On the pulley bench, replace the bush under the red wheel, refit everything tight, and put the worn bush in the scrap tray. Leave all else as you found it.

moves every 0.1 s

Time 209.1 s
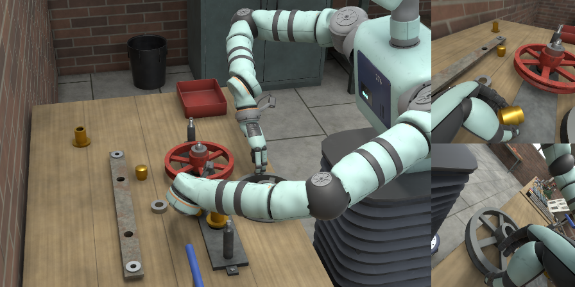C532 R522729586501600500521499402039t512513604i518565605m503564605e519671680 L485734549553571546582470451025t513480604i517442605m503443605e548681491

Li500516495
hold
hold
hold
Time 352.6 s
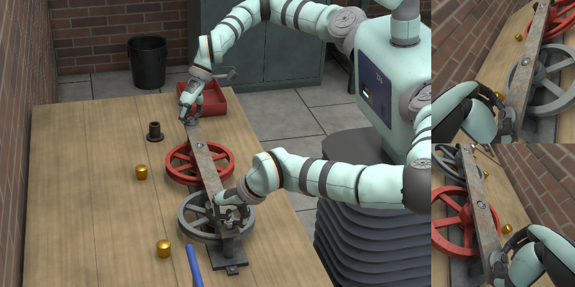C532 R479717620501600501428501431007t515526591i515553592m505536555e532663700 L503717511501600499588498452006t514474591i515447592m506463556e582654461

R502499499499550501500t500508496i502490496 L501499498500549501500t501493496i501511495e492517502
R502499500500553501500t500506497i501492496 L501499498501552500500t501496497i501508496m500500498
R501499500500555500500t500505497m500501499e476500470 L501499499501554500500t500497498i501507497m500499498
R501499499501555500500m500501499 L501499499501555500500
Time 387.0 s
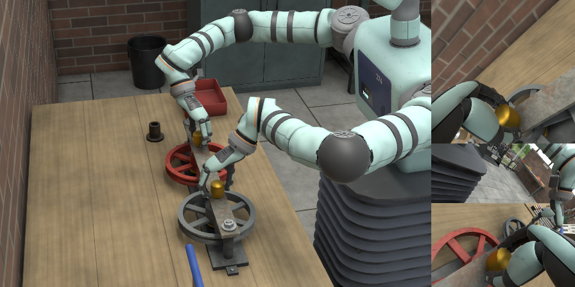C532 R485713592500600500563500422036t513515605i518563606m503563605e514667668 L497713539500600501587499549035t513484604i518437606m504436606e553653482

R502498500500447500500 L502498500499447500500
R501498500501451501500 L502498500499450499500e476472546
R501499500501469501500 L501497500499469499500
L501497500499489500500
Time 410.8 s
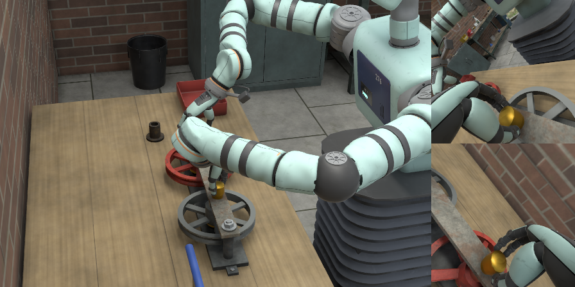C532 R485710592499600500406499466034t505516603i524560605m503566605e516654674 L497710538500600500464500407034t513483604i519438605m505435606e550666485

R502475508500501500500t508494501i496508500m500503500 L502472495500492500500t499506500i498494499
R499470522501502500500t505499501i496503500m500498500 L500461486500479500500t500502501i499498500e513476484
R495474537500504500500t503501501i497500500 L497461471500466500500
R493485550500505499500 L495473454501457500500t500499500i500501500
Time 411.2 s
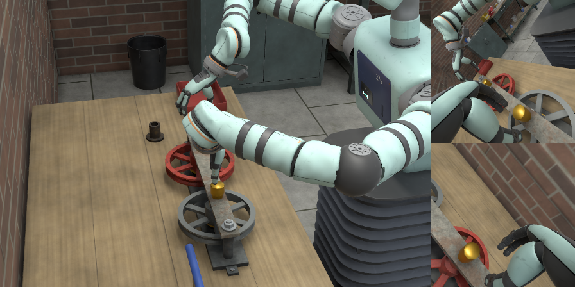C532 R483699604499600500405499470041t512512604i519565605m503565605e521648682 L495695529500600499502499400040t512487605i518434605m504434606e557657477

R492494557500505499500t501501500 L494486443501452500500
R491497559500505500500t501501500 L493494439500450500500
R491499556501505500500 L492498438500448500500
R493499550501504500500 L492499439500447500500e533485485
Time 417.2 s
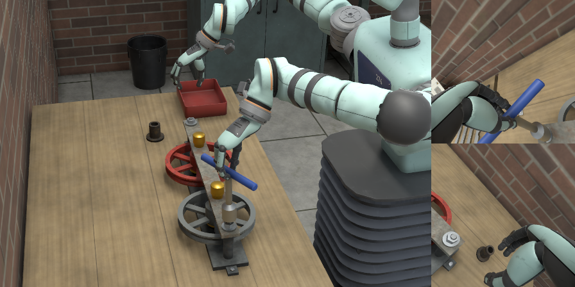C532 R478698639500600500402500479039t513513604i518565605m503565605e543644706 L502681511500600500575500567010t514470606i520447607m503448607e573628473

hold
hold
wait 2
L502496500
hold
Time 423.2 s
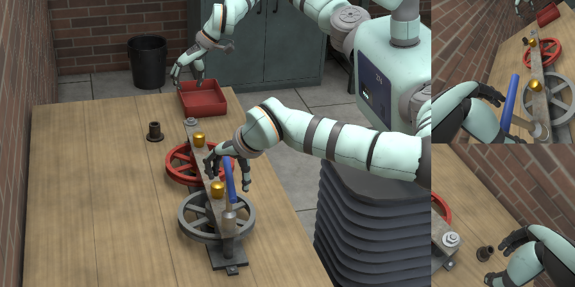C532 R478699639500600500402500479039t513513604i518565605m503565605e543644706 L503687511500600500578500437066t513500604i518421606m504422605e585643462

hold
L501498500500481499500t500496500i500501499m500503500
L501497501500462499500t500491500i500506499m500508500
L501496502500456500500t500487500i500510500m500512500
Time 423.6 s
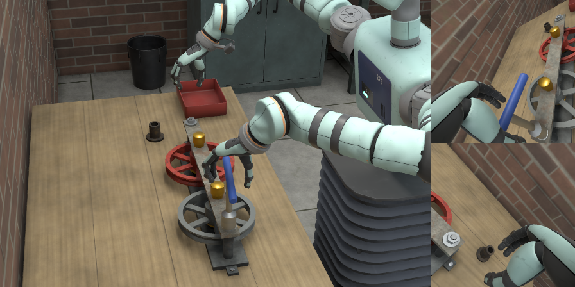C532 R478698639500600500402500479039t513513604i518565605m503565605e543644706 L503687511501600500595499469057t513495604i518425605m504426605e586640462

L501496501500457500500t500487500i500513500m500512500
L501497501500466501500t500488500i500513500m500512500
L501498501500478501500t500491500i500511500m500505500
L501498500500489500500t500498500i500505500m500505500
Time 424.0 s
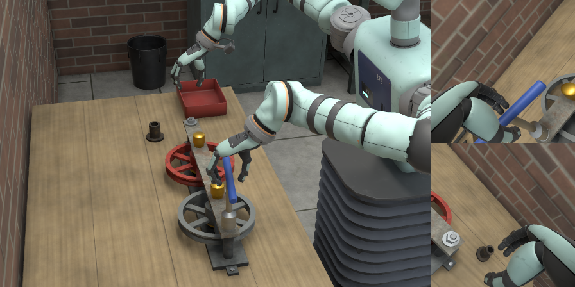C532 R478699640500600500402500479039t513513604i518565605m503565605e543644706 L503686512500600500599500512031t513482604i518439605m504438606e583636464

Lt500498500i500503500m500503500
Lt500499500i500502500
Lt501487497i499509498m500505498
Lt500494500i500506500m500506500
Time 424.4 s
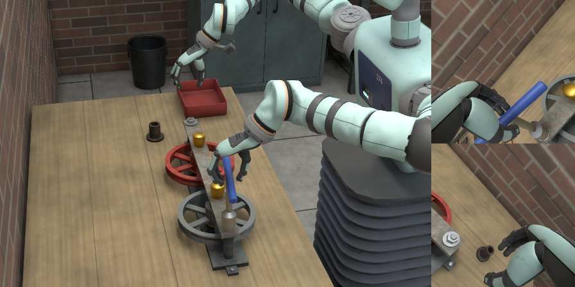C532 R478698639500600500402500479039t513513604i518565605m503565605e543644706 L503686511500600500599500513020t513477604i517445605m504443605e583636465

Lt501485500i500508500m500511499
Lt501489500i500508500m500510499
Lt501489499i500510498m500511497
Lt502483496i500511498m500512496
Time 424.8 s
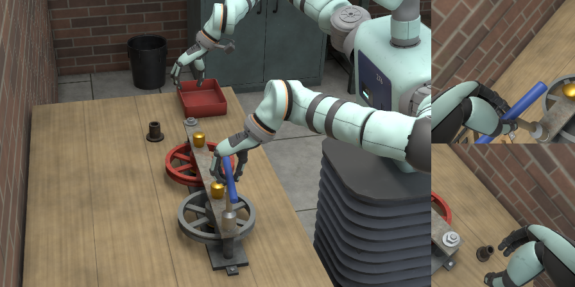C532 R478698639500600500402500479039t513513604i518565605m503565605e543644706 L503686512500600500599500513011t513473605i518449606m503448605e582636465

Lt502478494i500512497m500512496
Lt502475492i499513496
Lt501473490i499515494
Lt500472489
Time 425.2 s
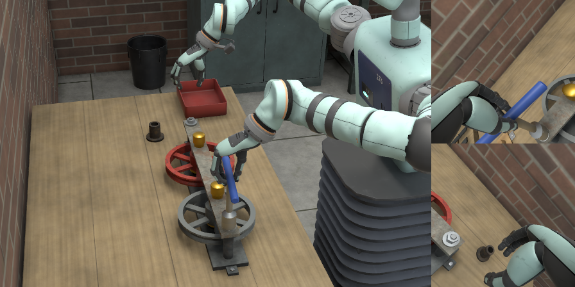C532 R478698639500600500402500479039t513513604i518565605m503565605e543644706 L503686512500600500599500513010t513472606i520450606m502449606e583636465

Li498515494
hold
hold
L501494500
L501489500
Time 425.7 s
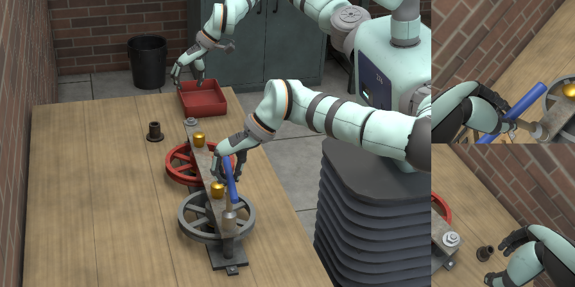C532 R478699639500600500402500479039t513513604i518565605m503565605e543644706 L503685512500600500599500513010t512472606i519450606m502449606e583636465

L501484500
L502481501
L501473503
L500470507
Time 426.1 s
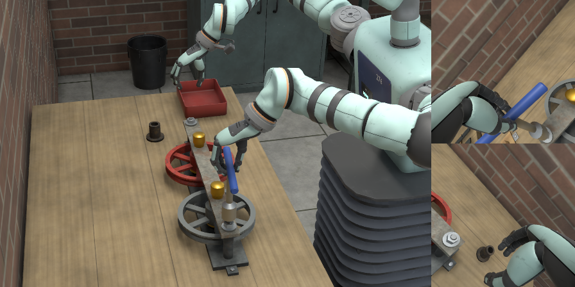C532 R478698639500600500402500479039t513513604i518565605m503565605e543644706 L503678512500600500599500513010t512472606i519450606m502449606e583633466

L499479511
L498491513e491492507
L499496509
hold
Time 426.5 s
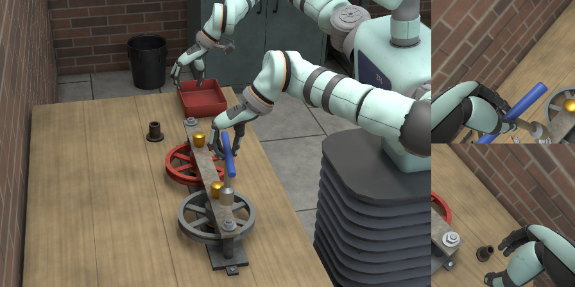C532 R478698639500600500402500479039t513513604i518565605m503565605e543644706 L501673516500600500599500513010t512472606i519450606m502449606e580630468

hold
hold
hold
hold
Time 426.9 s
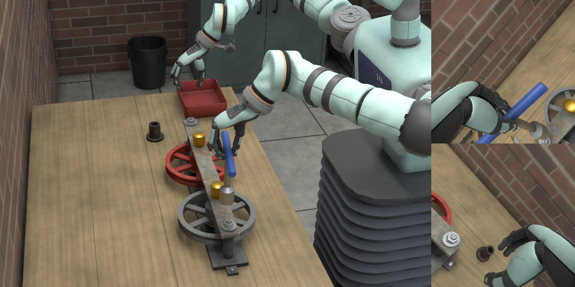C532 R478698639500600500402500479039t513513604i518565605m503565605e543644706 L502673516500600500599500513010t512472606i519450606m502449606e580630468

B501492500
B503479500
B505465500
B506454500
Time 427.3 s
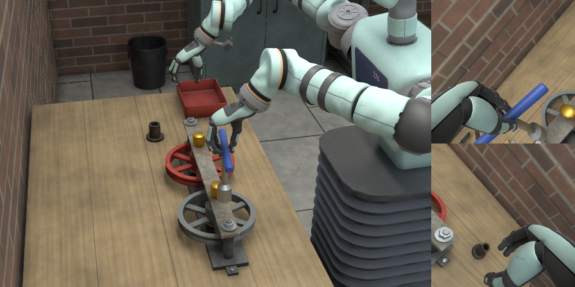C532 R475698645500600501402500479039t513513604i518565605m503565605e540644714 L499673522500600501599500513010t512472606i519450606m502449606e577630476

B507446500
B508442500
B508443499
B507449499
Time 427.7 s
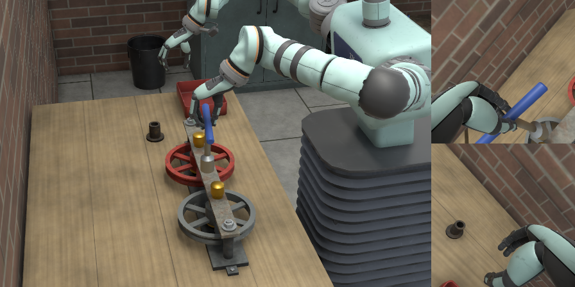C532 R466699671500600500402500479039t513513604i518565605m503565605e532644737 L490673548500600500599500513010t512472606i519450606m502449606e569630499

B505458500
B504470500
B502484500
L503498495
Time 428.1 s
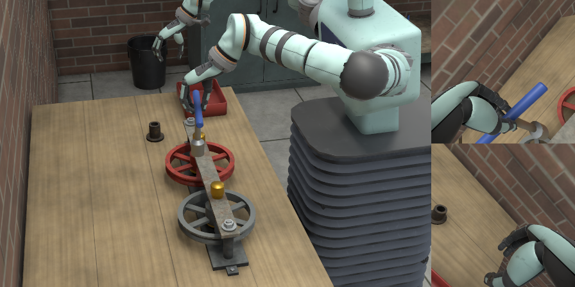C532 R462699685500600499402500479039t513513604i518565605m503565605e527644750 L485673562500600499599500513010t512472606i519450606m502449606e565630512

hold
hold
hold
hold
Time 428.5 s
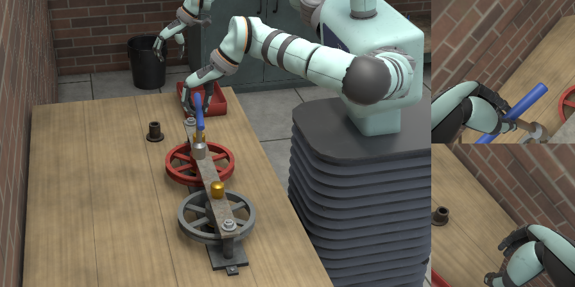C532 R462698683500600500402500479039t513513604i518565605m503565605e527644750 L486673560500600500599500513010t512472606i519450606m502449606e565630512

hold
hold
hold
L502497500
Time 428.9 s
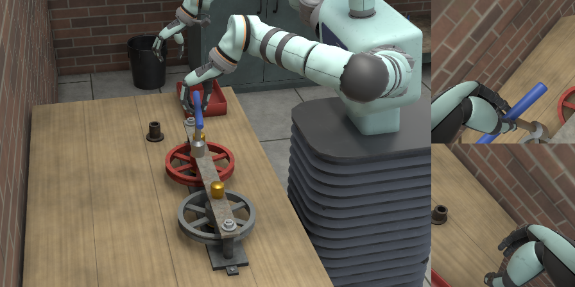C532 R462699684500600500402500479039t513513604i518565605m503565605e527644750 L486673561500600500599500513010t512472606i519450606m502449606e564630512

L501496511500496500500
L499495524500491500500
L496496541500485500500
L495497553500479500500
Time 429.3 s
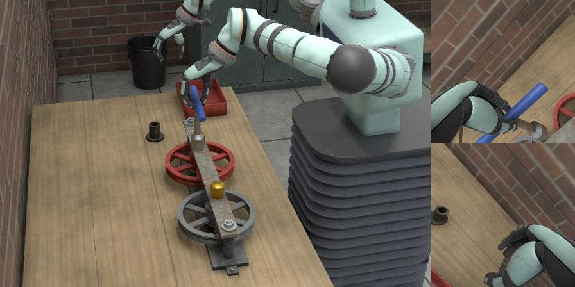C532 R462698684500600500402500479039t513513604i518565605m503565605e527644750 L485673571500600500597500526010t512472606i519450606m502449606e556626519

L494497559500474500500
L495496560500471500500
L495496560500471501500
L496497559500472501500
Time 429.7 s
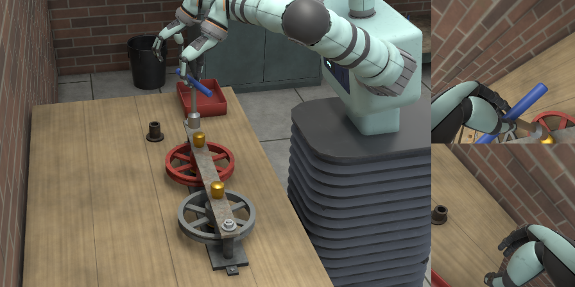C532 R462699684500600500402500479039t513513604i518565605m503565605e527644750 L482673597500600500578500563010t512472606i519450606m502449606e539613548

L496499555500475501500
L497501547500479501500
L498504533501486501500
L499507519501492501500
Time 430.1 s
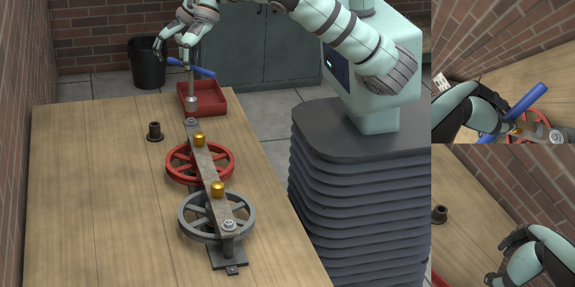C532 R462699684500600500402500479039t513513604i518565605m503565605e527644750 L480674618500600499554501584010t512472606i519450606m502449607e535611578

L501507507
L502505501501499500500
L502504499
L502504499
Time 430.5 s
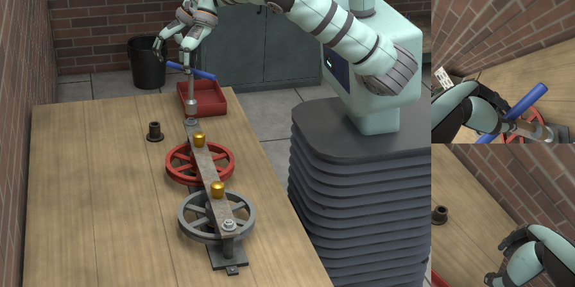C532 R462698684500600500402500479039t513513604i518565605m503565605e527644750 L480678620500600500551500586010t512472606i519450606m502449606e534613581

L502504499
L501503499
hold
L502498499
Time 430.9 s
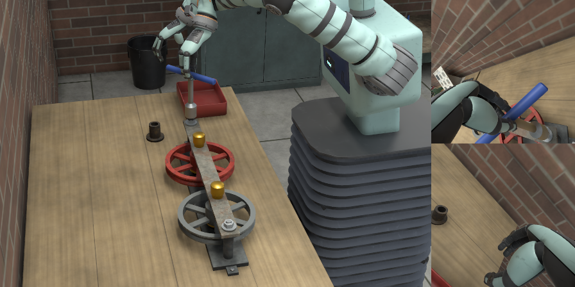C532 R462699684500600500402500479039t513513604i518565605m503565605e527644750 L479681620500600500551500586010t512472606i519450606m502449606e533614581

hold
hold
L502499499500501500500
L502501500500502500500
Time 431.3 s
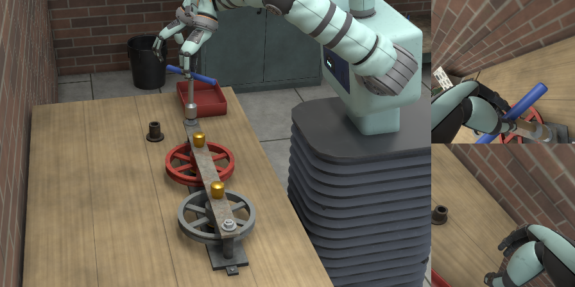C532 R462699684500600500402500479039t513513604i518565605m503565605e527644750 L480681620500600500552500586010t512472606i519450606m502449606e533614581

L501502500500503500500
L502502499
L502501499500501501500
L502500499
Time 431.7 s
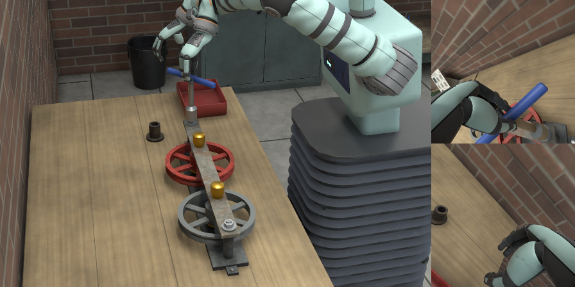C532 R462699684500600500402500479039t513513604i518565605m503565605e527644750 L480683620500600500554500584010t512472606i519450606m502449606e532615580

L502500499
L502501499
hold
hold
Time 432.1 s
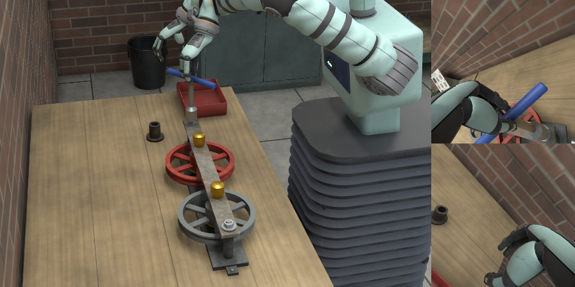C532 R462699684500600500402500479039t513513604i518565605m503565605e527644750 L480683620499600500554500584010t512472606i519450606m502449606e532615580

hold
L501498500
L501495500
L501492499
L502490499500500500500
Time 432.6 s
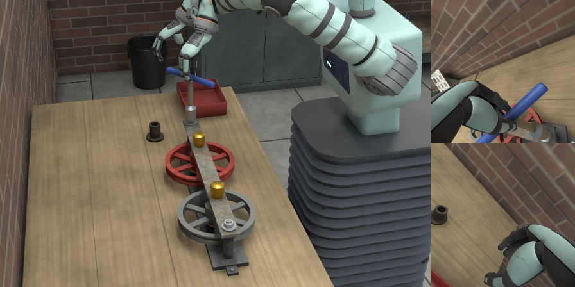C532 R462699684500600500402500479039t513513604i518565605m503565605e527644750 L479682620500600500554500584010t512472606i519450606m502449606e532614580

hold
hold
hold
L501497499
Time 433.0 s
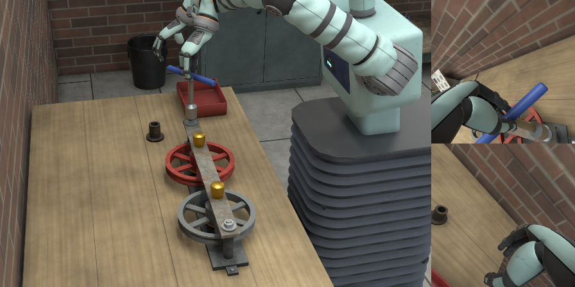C532 R462699684500600500402500479039t513513604i518565605m503565605e527644750 L480681620500600500554500584010t512472606i519450606m502449606e533614580

hold
hold
L502498499500501500500
L502499499
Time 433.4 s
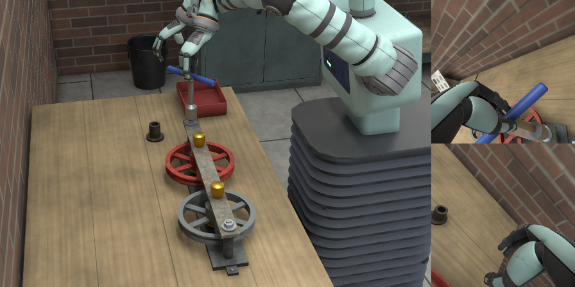C532 R462699684500600500402500479039t513513604i518565605m503565605e527644750 L480682620500600500555500584010t512472606i519450606m502449606e533614580

L502500500500501500500
L501501500500501500500
L501501499
L502500499
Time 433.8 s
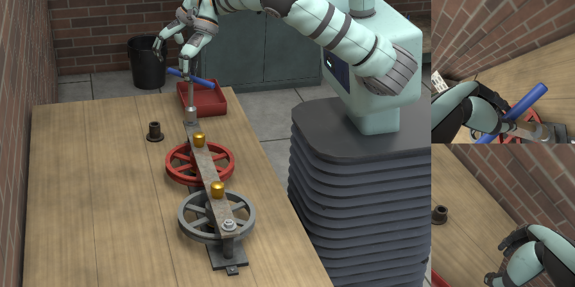C532 R462699684500600500402500479039t513513604i518565605m503565605e527644750 L480683620500600500556500583010t512472606i519450606m502449606e532615580

L502500499
L502500499
hold
hold
hold
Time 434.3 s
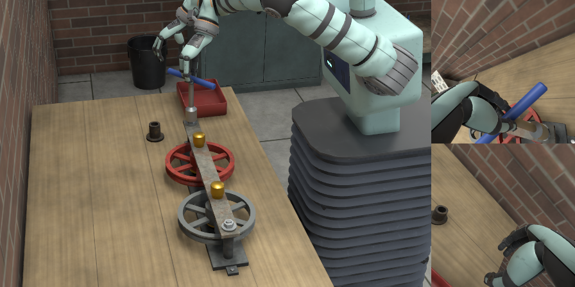C532 R462698684500600500402500479039t513513604i518565605m503565605e527644750 L480684620500600500556500583010t512472606i519450606m502449606e532615580

L501494499
L501490498
L502489493500501500500
L503490487
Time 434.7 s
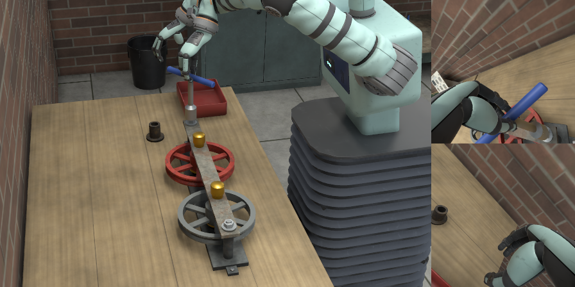C532 R462699684500600500402500479039t513513604i518565605m503565605e527644750 L480681619500600500556500583010t512472606i519450606m502449607e533614579

L502492487501501500500
L502494490
hold
L501497498
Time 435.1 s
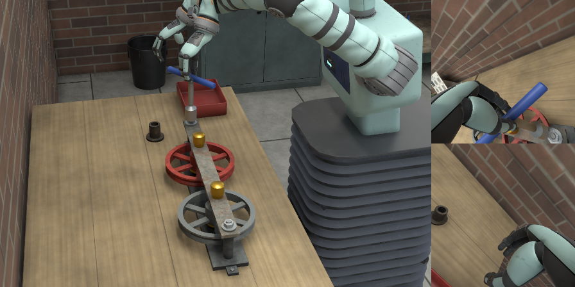C532 R462698684500600500402500479039t513513604i518565605m503565605e527644750 L480680615500600501557499582010t512472606i519450606m502449607e533613574

hold
hold
L502497501500497500500
L502497503500495500500
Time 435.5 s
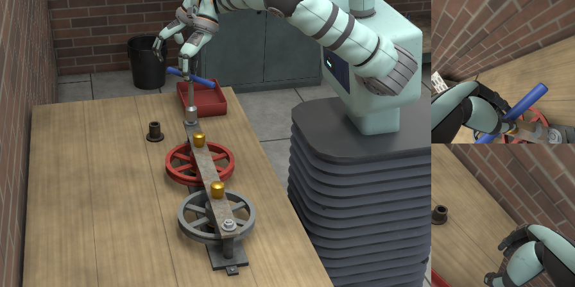C532 R462699684500600500402500479039t513513604i518565605m503565605e527644750 L480680615501600501555499583010t512472606i519450606m502449607e533613575

L501497505500494500500
L501497505500494501500
L501497503500494501500
L502496503500494500500
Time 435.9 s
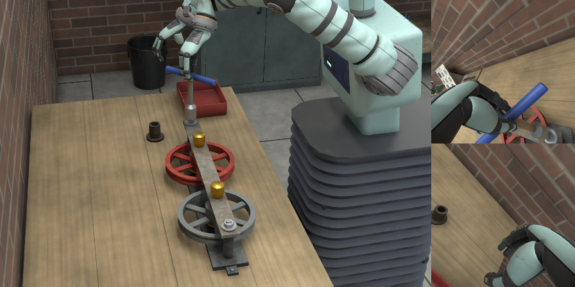C532 R462699684500600500402500479039t513513604i518565605m503565605e527644750 L479680617500600500548500588010t512472606i519450606m502449607e534613580

L502496503500494500500
L502497503500494500500
L501497504500494500500
L501497505500494501500
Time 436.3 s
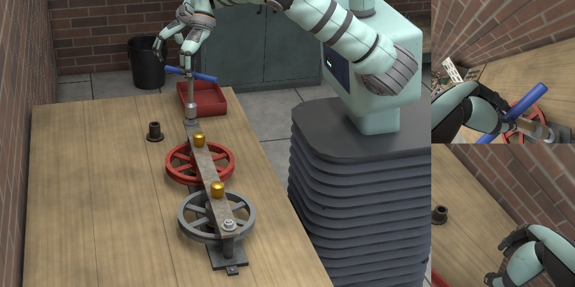C532 R462699684500600500402500479039t513513604i518565605m503565605e527644750 L479680619500600500539500592010t512472606i519450606m502449607e534613585

hold
hold
L502497498500500500500
hold
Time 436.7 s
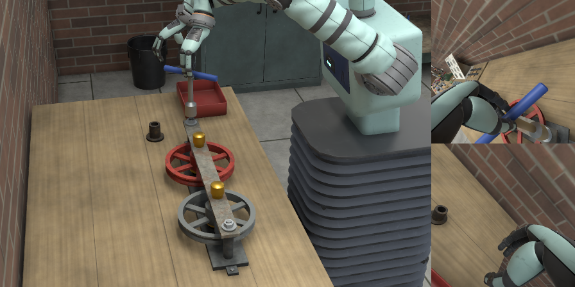C532 R462699684500600500402500479039t513513604i518565605m503565605e527644750 L479680620500600500537500593010t512472606i519450606m502449607e534613586

hold
L501498500
L502500500500501500500
L502500499500502500500
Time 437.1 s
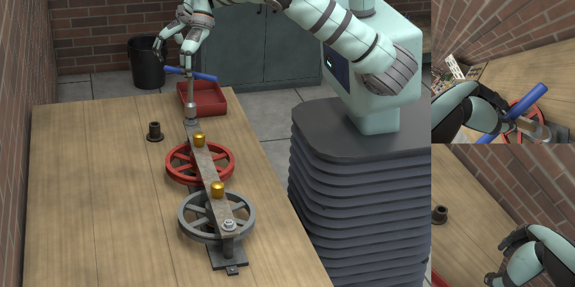C532 R462699684500600500402500479039t513513604i518565605m503565605e527644750 L479680620500600500537500593010t512472606i519450606m502449607e534613586

L502500498500502500500
L502500499500502500500
L502500499500503500500e496505495
L502499499
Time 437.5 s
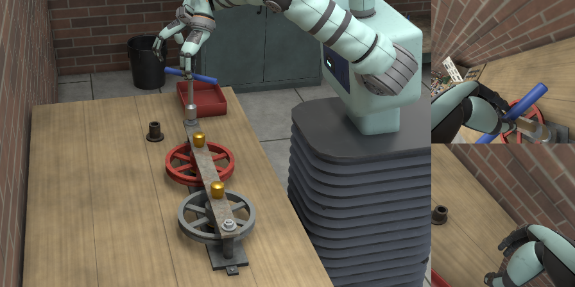C532 R462699684500600500402500479039t513513604i518565605m503565605e527644750 L479682620500600500540500591010t512472606i519450606m502449607e533614585

L502499499501501500500
L502500499
L502501499
L502501499
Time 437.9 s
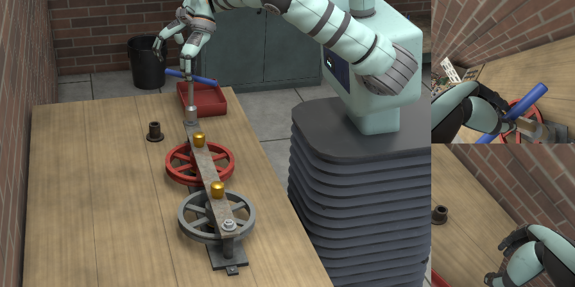C532 R462699684500600500402500479039t513513604i518565605m503565605e527644750 L480683620500600501541499591010t512472606i519450606m502449607e532615584

L502500499
hold
hold
hold
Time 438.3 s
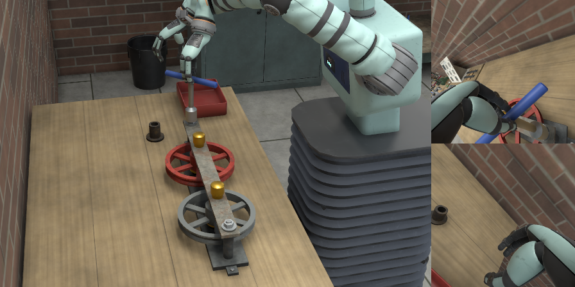C532 R462699684500600500402500479039t513513604i518565605m503565605e527644750 L480684620500600501541499591010t512472606i519450606m502449607e532615584

L502501499500501500500t499495499i499508498m501506498
L502505499500503500500t501500500i500501500m500501500
L501505499500506501500t500501500i500499500m500499500
L501503499500511501500t500500499i500497500m500498500
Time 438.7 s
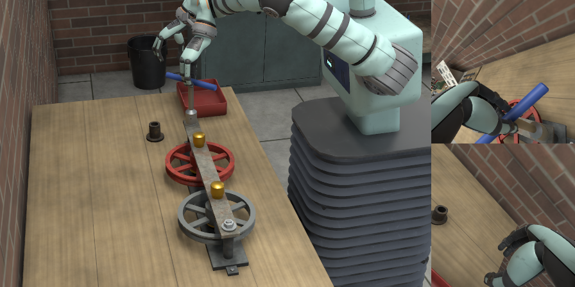C532 R462699684500600500402500479039t513513604i518565605m503565605e527644750 L480686620500600500546500589013t512475607i519450607m502449607e531616583

L502503499500518500500t500501500i500497500m500497500
L502501499500525500500t500502500i500497500m500497500
L502499499500531500500t500507499i500493499m500493499
L502499499500536500500t501509499i499489499m501489499
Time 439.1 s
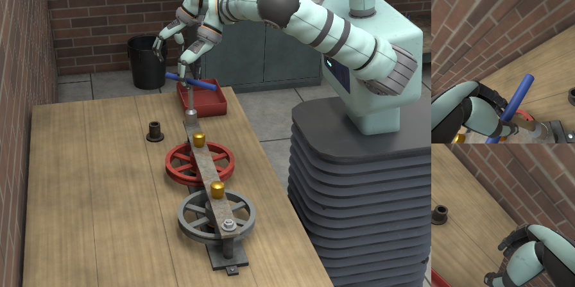C532 R462699684500600500402500479039t513513604i518565605m503565605e527644750 L480687620500600500579500561021t512478606i519444606m502443606e530618572

L502499499500538500500t501513498i499486499m501485499
L502499499500538500500t501515499i499484500m501483500e496525457
L502499499500538500500t500517499i500483499m500483499
L501499498500538500500i500488500
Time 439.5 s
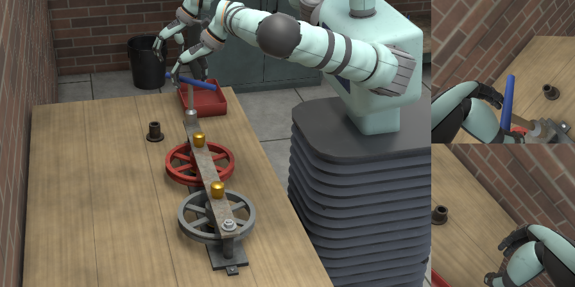C532 R462699684500600500402500479039t513513604i518565605m503565605e527644750 L480687620500600499600500508057t513495605i518425605m503424606e529627554

L501499498501538500500m500495500
L502499499501538500500m500499500
L502499499500538500500
L501499500500539500500
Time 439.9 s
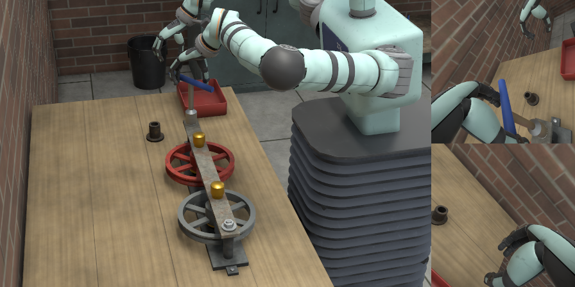C532 R462699684500600500402500479039t513513604i518565605m503565605e527644750 L480687619500600500588500453066t517500604i515420605m503421605e530638541

L501499500500539500500
L502498500500538500500t494500500i503502500
L502499500500532501500t492500500i505502500
L503499501500523501500t489500500
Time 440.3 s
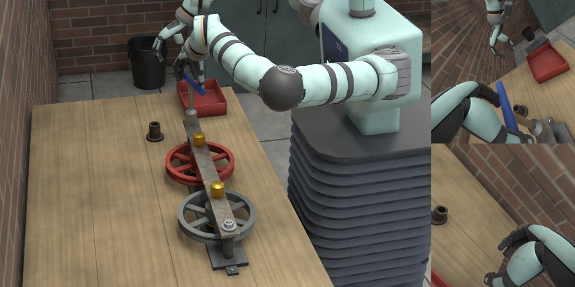C532 R462699684500600500402500479039t513513604i518565605m503565605e527644750 L479687619500600500559500419067t522500604i512421605m503421605e530648537

L504499501500514500500t486500500i508502501
Lt484500500i509502501
Lt483500499
Lt481500499i510503501
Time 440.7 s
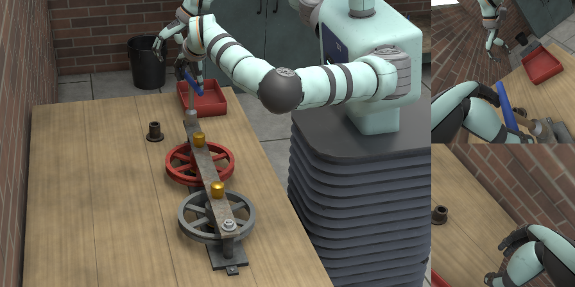C532 R462699684500600500402500479039t513513604i518565605m503565605e527644750 L479687619500600500552500415067t522501605i513421605m503421605e530649537

L504499501500501501500t485497500i508504501m501501500
L504499501500487500500t490488501i505509501m501504500
L504499501499471500500t493480500i504513501m501507500
L504499500499458500500
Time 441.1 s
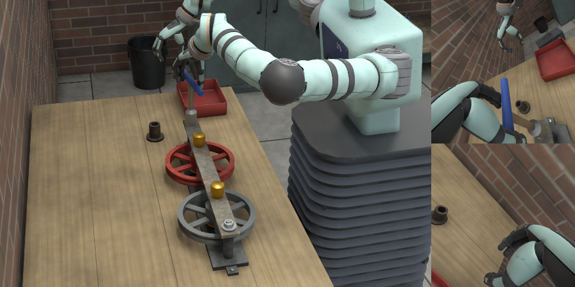C532 R462698684500600500402500479039t513513604i518565605m503565605e527644750 L480687619501600500577499436050t514489605i517428606m504426605e531644537

L502499500500453501500t499490500i501506501m500502500
L501498500500469501500t499510499i500495499m500499500
L500498499500489501500t499517499i500489499m500494500
Lt499515499
